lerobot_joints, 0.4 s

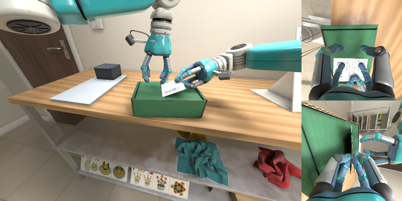R joints 66 23 -61 44 139 -75 -46, 529 -10 98, -29 88 -37, 64 46 61, 0, tips 0 -6 122, 7 0 123, 0 6 124, -7 0 123. L joints 77 22 -59 74 73 -104 -64, 506 75 115, -2 9 -100, 59 81 7, 56, tips 0 35 123, 34 0 123, 0 -35 123, -34 0 123. Torso joints 477. Base. Head 12 32. Camera 165 19 233, 83 18 -53, 21 -98 0
{"right_j1.pos": 66.3, "right_j2.pos": 23.1, "right_j3.pos": -60.6, "right_j4.pos": 44.0, "right_j5.pos": 139.2, "right_j6.pos": -74.6, "right_j7.pos": -45.6, "right_grip.pos": 0, "right_thumb_x.pos": 0.0, "right_thumb_y.pos": -6.4, "right_thumb_z.pos": 122.5, "right_index_x.pos": 7.3, "right_index_y.pos": 0.0, "right_index_z.pos": 123.5, "right_middle_x.pos": 0.0, "right_middle_y.pos": 6.4, "right_middle_z.pos": 123.7, "right_ring_x.pos": -7.1, "right_ring_y.pos": 0.0, "right_ring_z.pos": 122.6, "left_j1.pos": 77.1, "left_j2.pos": 22.1, "left_j3.pos": -58.8, "left_j4.pos": 73.5, "left_j5.pos": 73.4, "left_j6.pos": -103.6, "left_j7.pos": -63.6, "left_grip.pos": 45, "left_thumb_x.pos": 0.0, "left_thumb_y.pos": 34.8, "left_thumb_z.pos": 123.0, "left_index_x.pos": 34.4, "left_index_y.pos": 0.0, "left_index_z.pos": 123.1, "left_middle_x.pos": 0.0, "left_middle_y.pos": -34.7, "left_middle_z.pos": 123.1, "left_ring_x.pos": -34.4, "left_ring_y.pos": 0.0, "left_ring_z.pos": 123.0, "t1.pos": 477.5, "forward.pos": 0.0, "left.pos": 0.0, "turn_left.pos": 0.0, "pan.pos": 11.9, "tilt.pos": 31.7}

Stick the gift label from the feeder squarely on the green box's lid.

{"right_j1.pos": 66.8, "right_j2.pos": 22.2, "right_j3.pos": -60.6, "right_j4.pos": 42.2, "right_j5.pos": 139.2, "right_j6.pos": -75.9, "right_j7.pos": -46.6, "right_grip.pos": 0, "right_thumb_x.pos": 0.0, "right_thumb_y.pos": 1.9, "right_thumb_z.pos": 117.4, "right_index_x.pos": -0.9, "right_index_y.pos": 1.0, "right_index_z.pos": 119.3, "right_middle_x.pos": 0.0, "right_middle_y.pos": -6.6, "right_middle_z.pos": 116.6, "right_ring_x.pos": 3.1, "right_ring_y.pos": 0.0, "right_ring_z.pos": 116.6, "left_j1.pos": 76.3, "left_j2.pos": 20.1, "left_j3.pos": -59.8, "left_j4.pos": 71.8, "left_j5.pos": 72.1, "left_j6.pos": -102.0, "left_j7.pos": -63.6, "left_grip.pos": 44, "left_thumb_x.pos": 0.0, "left_thumb_y.pos": 34.5, "left_thumb_z.pos": 123.0, "left_index_x.pos": 34.6, "left_index_y.pos": 0.0, "left_index_z.pos": 123.2, "left_middle_x.pos": 0.0, "left_middle_y.pos": -34.2, "left_middle_z.pos": 123.0, "left_ring_x.pos": -34.5, "left_ring_y.pos": 0.0, "left_ring_z.pos": 123.0, "t1.pos": 477.5, "forward.pos": -0.2, "left.pos": 0.0, "turn_left.pos": 0.0, "pan.pos": 11.9, "tilt.pos": 31.7}
